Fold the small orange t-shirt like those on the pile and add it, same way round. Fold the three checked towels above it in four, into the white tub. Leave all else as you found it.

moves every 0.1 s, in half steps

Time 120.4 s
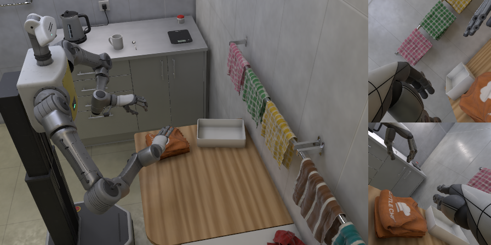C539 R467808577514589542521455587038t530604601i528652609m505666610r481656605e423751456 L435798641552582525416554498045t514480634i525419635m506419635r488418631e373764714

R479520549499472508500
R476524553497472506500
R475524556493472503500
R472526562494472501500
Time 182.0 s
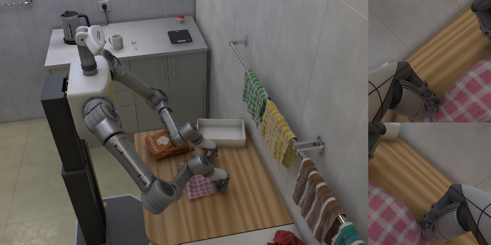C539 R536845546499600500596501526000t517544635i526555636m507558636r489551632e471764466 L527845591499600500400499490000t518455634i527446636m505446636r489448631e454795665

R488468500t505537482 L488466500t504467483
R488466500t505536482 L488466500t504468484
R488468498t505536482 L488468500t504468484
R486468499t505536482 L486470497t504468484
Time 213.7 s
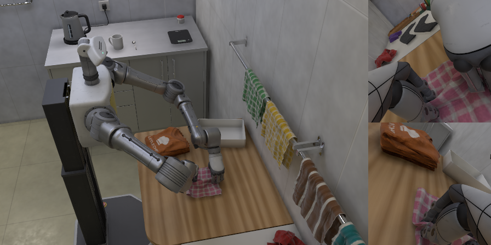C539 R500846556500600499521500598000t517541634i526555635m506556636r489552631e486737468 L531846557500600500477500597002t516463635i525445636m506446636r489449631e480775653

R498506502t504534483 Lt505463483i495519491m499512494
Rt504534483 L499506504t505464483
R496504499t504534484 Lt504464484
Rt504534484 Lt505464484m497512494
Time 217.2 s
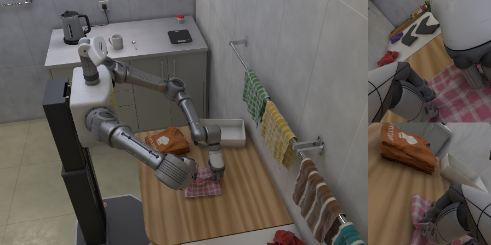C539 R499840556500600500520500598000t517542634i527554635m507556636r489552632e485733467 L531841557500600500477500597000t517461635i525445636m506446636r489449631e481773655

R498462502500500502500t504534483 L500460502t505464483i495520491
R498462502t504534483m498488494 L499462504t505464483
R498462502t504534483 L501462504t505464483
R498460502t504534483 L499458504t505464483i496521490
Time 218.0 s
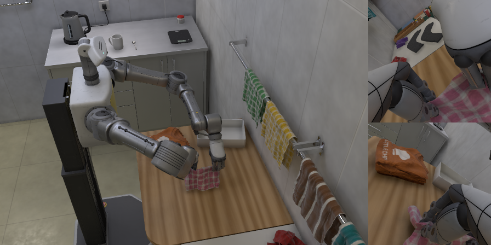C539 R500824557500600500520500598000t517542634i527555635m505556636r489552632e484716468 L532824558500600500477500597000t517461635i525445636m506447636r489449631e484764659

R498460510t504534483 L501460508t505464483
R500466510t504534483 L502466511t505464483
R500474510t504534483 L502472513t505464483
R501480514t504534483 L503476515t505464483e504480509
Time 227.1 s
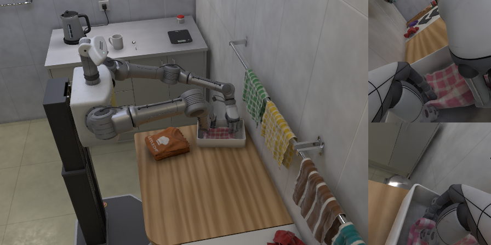C539 R527842651499600495529505596017t516534634i526568635m506567635r489566632e505732566 L560842650500600495476505597018t516466634i525432636m506432635r489433632e473769688

R496492497t499496500i499504500m500504501 L496488499t499504500i500496499m500497500
R496492497i499499500 L496488499i501500500
R498490498m500499500 L496490497t500499500i500501500
R500488498502500498500i500499500 L496490497502500500500t500499500i500501500
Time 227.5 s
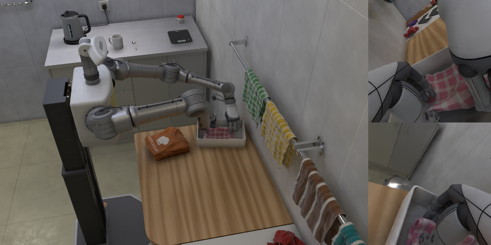C539 R527841651499600495529505596024t515530634i525571635m506571635r489571632e505731565 L560841650500600495476505597026t515470634i525429635m506429635r489429632e473768689

R498490498 L496488497
R498490498 L496488497
R498490498 L496490497
hold
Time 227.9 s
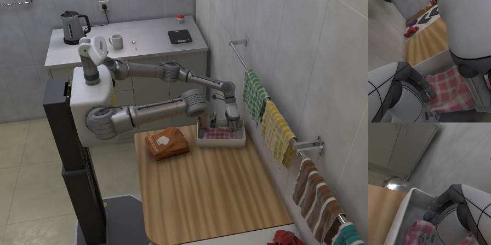C539 R527839651500600496529503596024t515530634i525571635m506571635r489571632e505730564 L560839650500600496476504597025t515470634i525429635m506429635r489429632e473767690

hold
hold
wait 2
R499498496 L495496495
R497498493
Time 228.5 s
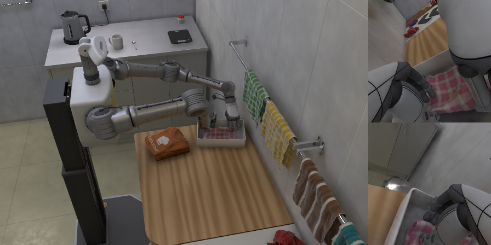C539 R527839651500600496529504596024t515530634i525571635m506571635r489571632e506730564 L559839650500600496476504597025t515470634i525429635m506429635r489429632e473767690

hold
L496498497
hold
hold
R498496498 L496494497
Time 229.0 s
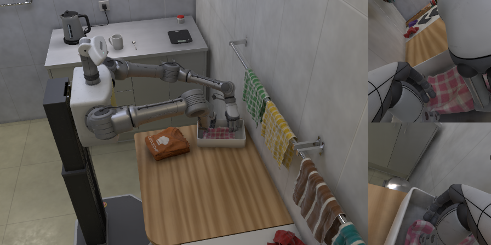C539 R527839651500600496529504596024t515530634i525571635m506571635r489571632e506730563 L559839650500600496476504597025t515470634i525429635m506429635r489429632e473767690

R500492500 L496490499
R500486500502500500500 L496486501
R498482502 L498480502
R498476502 L498476502e504484499
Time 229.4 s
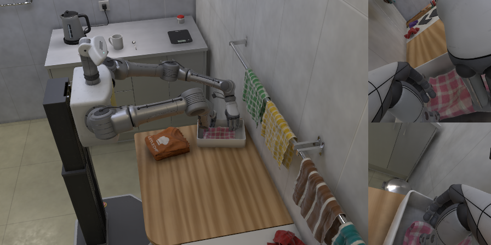C539 R527836652500600497529503596024t515530634i525571635m506571635r489571632e506728563 L559836650500600496476504597025t515470634i525429635m506429635r489429632e473766691

R500472502 L496472501502500500500
R500470502 L496470501
R496470499 L498468500
R496470497 L498470498
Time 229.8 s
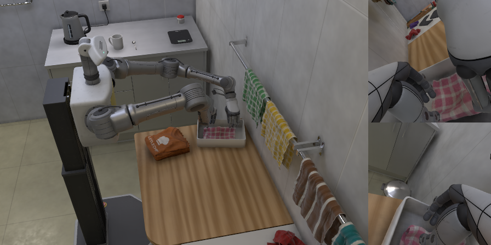C539 R527831652500600497529503596024t515530634i525571635m506571635r489571632e505723564 L559830651500600497476503597025t515470634i525429635m506429635r489429632e473763694

R498470498 L498470498
R498472498 L498472498
R496474497 L498474498
R496480497 L496478497
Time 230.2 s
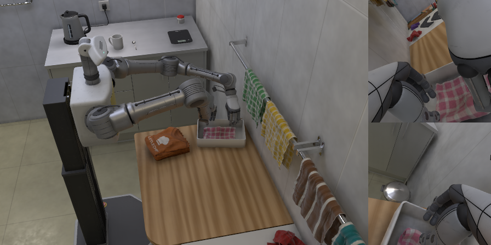C539 R527826652500600497529503596024t515530634i525571635m506571635r489571632e504718564 L559826651500600497476503597025t515470634i525429635m506429635r489429632e472760695

R498484498 L498482498
R498490498 L498488498
hold
hold
R497496495t500499500i500501500m500501500r500502500 L496498497500498498500t500501500i500499500m500499500r500499500
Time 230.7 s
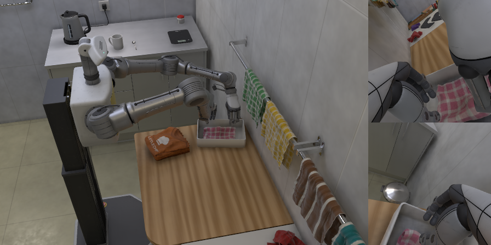C539 R527824652500600497529503596024t515530634i525571635m506571635r489571632e504716564 L560824651500600497476503597025t515470634i525429635m506429635r489429632e472759696

R497492485502502500500t499496500i500504500m500505500r500505500 L491494494500496498500t499504500i500495500m500496500r500495500
R495488473504504499500t499493500i500508500m500508500r500508500 L484490489498492500500t499508500i500492500m500492500r500492500
R494484454507504497500t498490500i500510500m500510500r500510500 L477482482498486500500t498510500i500490500m500490500r500490500
R495476440509506498500t498490500i500510500m500510500r500510500e518500424 L471478478498480498500t498509500i500491500m500491500r500491500e479490539
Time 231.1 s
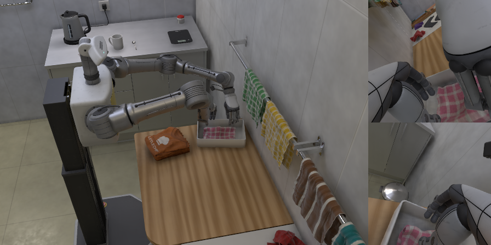C539 R527822648501600500531500595038t514524634i525578635m506578635r489579632e507716556 L557822649500600496470504595040t514477634i525421635m506421635r489421632e469759701

R495468428509508498500m500506500e516498411 L464472473498476498500t499506500m500494500
R496464424511510498500e513500399 L463466471496474497500
R498462422511510498500t500499500 L463464469494474497500
R500460423511510496500 L467462470494474497500
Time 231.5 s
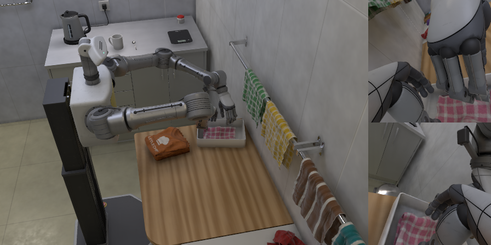C539 R526816635503600506536493593051t513517634i525585635m506584635r489585632e509715534 L551817645503600495455506589051t513483634i525416635m506415635r489415632e463755711

R505456428511510496500 L473458471496474497500
R506456432511512498500 L479454470496474497500
R510452435509516498500 L483452470495474495500
R514450437507520497500 L485450471493474495500
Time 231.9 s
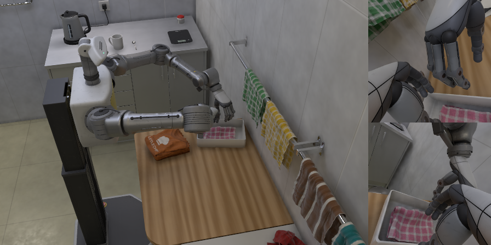C539 R528805619507599514546484588051t513517634i525585635m506584635r489585632e507714514 L546807638507599493438510578051t513483634i525416635m506415635r489415632e459752716

R517448442505522495500e480466445 L485446471495474495500
R519444442505522495500 L485442471495474495500
R520440445505522495500 L487438469495474493500
R522438445505522497500 L487436469495474493500
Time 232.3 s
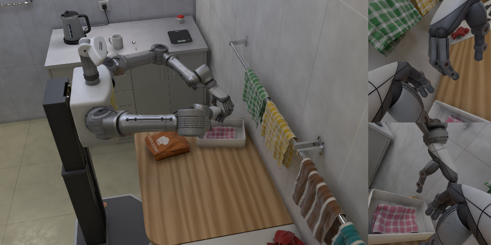C539 R532796608513598516557479580051t513517634i525585635m506584635r489585632e502707502 L544797633512599491426515566051t513483634i525416635m506415635r489415632e458753717

R524436447505522497500 L489434470495476493500
R524436449505522495500 L491434470495476495500
R525436452505522495500e469460468 L493432470495474495500
R525434454505522495500 L493430472497474493500
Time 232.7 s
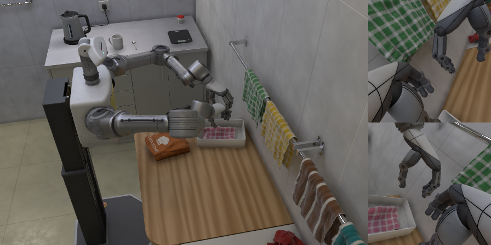C539 R538782597519597518568474569051t513517634i525585635m506584635r489585632e495699492 L543783626518598490416520550051t513483634i525416635m506415635r489415632e460753714

R524434456505522495500 L494430475497474493500
R522432457503520494500 L496430475495476495500
R520430459503518496500 L500430478497478495500e529466475
R520428459503516496500 L502430480500482498500
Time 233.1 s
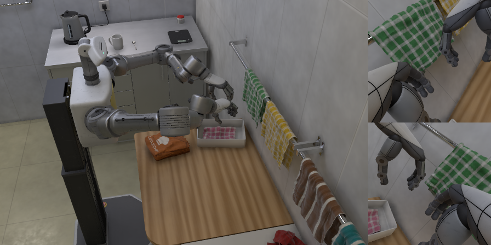C539 R544767587525595518577469555051t513517634i525585635m506584635r489586632e487691486 L543767620524597492409526532051t513483634i525416635m506415635r489415632e466748709

R520426459501516496500e462454485 L504426480500484500500
R518424459501514496500 L506422479500484500500
R515420460501514496500e461468479 L506420479500484500500
R516418458500514498500e463474479 L508420481500484500500
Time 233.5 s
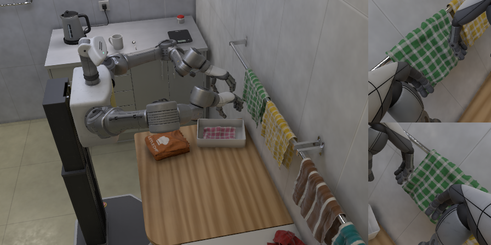C539 R548751578529594517582467546051t513517634i525585635m506584635r489586632e478682481 L544751616525597494406526520051t513483634i525416635m506415635r489415632e473737702

R517416460500512498500 L510418481500484500500
R519418465501512496500e472480487 L511418484502484498500
R518420469501514496500e477482492 L513422486502484498500
R518422471501514496500 L515424486500484500500
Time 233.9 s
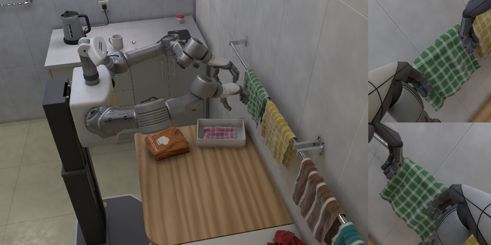C539 R552736571531594515585465540051t513517634i525585635m506584635r489586632e471678477 L547737613526597498404526511051t513483634i525416635m506415635r489415632e478725693

R518426477501514496500 L514426488500484500500
R522432482500514498500 L516430493500484498500
R524438490498512498500 L519434495500484500500
R527442497498512498500 L523440498500486502500
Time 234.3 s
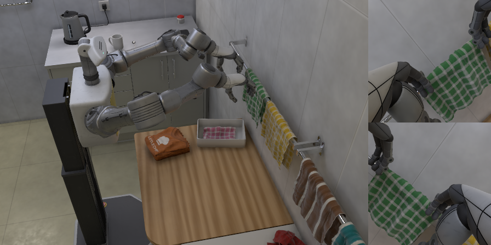C539 R557722566534593513588464531051t513517634i525585635m506584635r489586632e467672478 L551722611525597501403525500051t513483634i525416635m506415635r489415632e480715684

R536448503496510497500e507474538 L536446501501490504500
R546454506496506497500e514474545 L554450506501492506500
R551460509496504497500e520480546 L561458509501494508500
R549468509496504497500e524488545 L561466511501496506500
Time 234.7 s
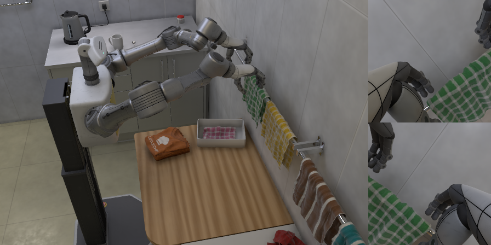C539 R568711566536593509589463526051t513517634i525585635m506584635r489586632e469667486 L562710611519598503402519492051t513483634i525416635m506415635r489415632e482706674

R537478509e522494537 L549476509502498502500
R525484509498502498500 L533482506500498500500
R509490506 L513488504500498500500
L501496504
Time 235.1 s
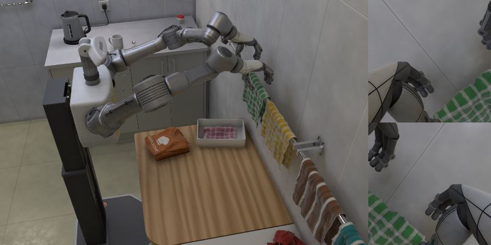C539 R574708567536593507589463525051t513517634i525585635m506584635r489586632e471666491 L570706612516599503402516491051t513483634i525416635m506415635r489415632e483703667

hold
hold
R498498502
hold
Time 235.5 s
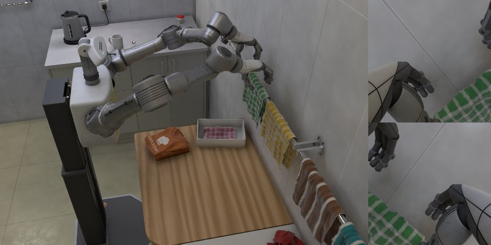C539 R574708567537593507589463525051t513517634i525585635m506584635r489586632e471666491 L570706612517599504402517490051t513483634i525416635m506415635r489415632e483703667

L497500504
L497500506
hold
L495498505
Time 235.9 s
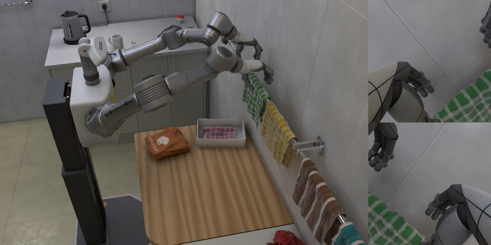C539 R574708567537593507589463525051t513517634i525585635m506584635r489586632e471666491 L570707613517599504402517490051t513483634i525416635m506415635r489415632e483703667

hold
hold
R498502502 L498502502
R500506502 L498508502
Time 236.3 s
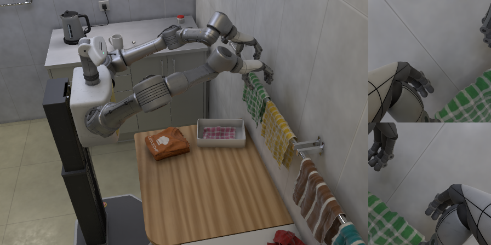C539 R574708567537593507589463525051t513517634i525585635m506584635r489586632e471666491 L570707613517599504402517490051t513483634i525416635m506415635r489415632e483703668

R504512503 L500514502
R505516505 L500516502
R505520505500500502500 L502520502
R505520505 L502522502500500502500
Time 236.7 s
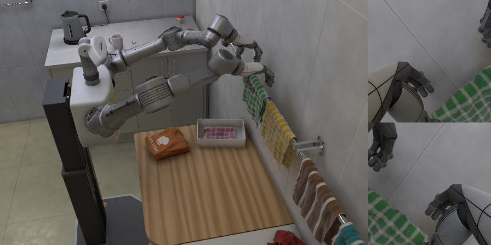C539 R576711567536593507589463525051t513517634i525585635m506584635r489586632e473668491 L571710613517599504402517490051t513483634i525416635m506415635r489415632e483705668

R506522503 L500524502
R508522503 L500524502
R507522505500500502500 L502526502e504512503
R507524505 L502524502498500502500
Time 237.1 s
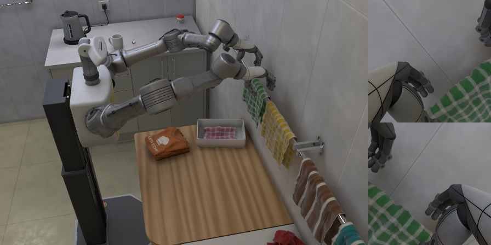C539 R578717568535593507590464525051t513517634i525585635m506584635r489586632e476670492 L572716613516599504402516490051t513483634i525416635m506415635r489415632e484708669

R505524505 L502524502
R506522503 L502524502500502502500
R506520503500500502500e514506515 L500522502
R506516503 L500518502
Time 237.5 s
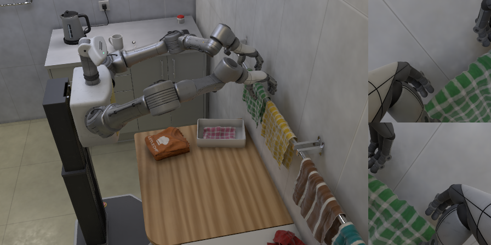C539 R580722568534594507590465525051t513517634i525585635m506584635r489586632e478672493 L573722613514599503401515491051t513483634i525416635m506415635r489415632e484711670

R501512504 L498514502
R499508504 L498510502
hold
hold
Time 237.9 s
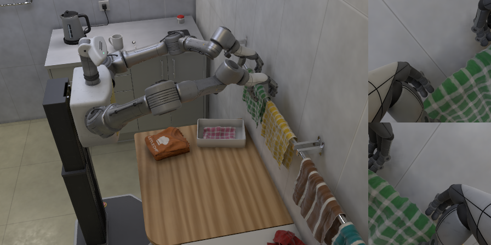C539 R581724568534594507590466525051t513517634i525585635m506584635r489586632e479672493 L573724613514599503401515491051t513483634i525416635m506415635r489415632e485713670

hold
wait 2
R497498504
R497498508 L495496503
hold
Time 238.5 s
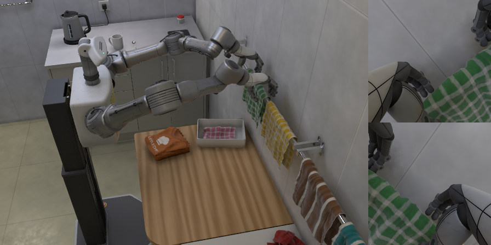C539 R581724569534594507590466525051t513517634i525585635m506584635r489586632e479672494 L573724613514599503401515491051t513483634i525416635m506415635r489415632e485713670

hold
hold
Rt500501500i500499500m500499500r500499500 Lt500497500r500501500
Rt501504500i500496500m500496500r500495500 Lt501494500i500504500m500504500r500505500
Rt501505500i500495500m500495500 Lt501494500i500505500m500505500
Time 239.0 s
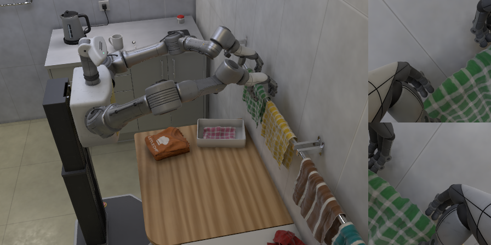C539 R581724569534594507590466525050t513517634i525584635m506584635r489585632e479672494 L573724613514599503401515491050t513481634i525416635m506415635r489416632e485713671

Rt501505500i500495500m500495500r500495500 Lt501495500m500505500r500506500
Rt501504500i500495500m500495500r500494500 Lt501496500i500505500m500505500r500506500
Rt501503500i500495500m500495500r500494500 Lt501496500i500504500m500505500r500506500
Rt501503500i500495500m500495500r500494500 Lt501496500i500505500m500505500r500506500
